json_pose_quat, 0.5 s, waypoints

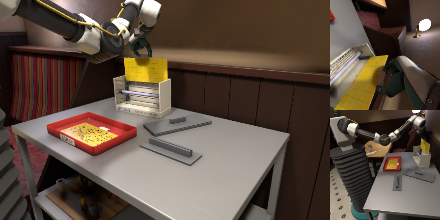R 646 -474 264, 45 -29 -84, 55 84 0, 30, tips 14 14 124, 15 76 126, 6 44 68, -10 41 61, -22 40 55. Base. Camera -442 -493 367, 94 -6 -32, -7 -100 -2
{"arm": {"position": [0.646, -0.474, 0.264], "rotation": [0.270, 0.274, 0.920, -0.080], "gripper": 0.030, "thumb": [0.014, 0.014, 0.124], "index": [0.015, 0.076, 0.126], "middle": [0.006, 0.044, 0.068], "ring": [-0.010, 0.041, 0.061], "little": [-0.022, 0.040, 0.055]}, "base": [0.000, 0.000, 0.000]}

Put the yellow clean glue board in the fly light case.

{"arm": {"position": [0.647, -0.476, 0.225], "rotation": [0.272, 0.275, 0.919, -0.074], "gripper": 0.016, "thumb": [0.015, 0.019, 0.124], "index": [0.016, 0.072, 0.125], "little": [-0.021, 0.040, 0.055]}}
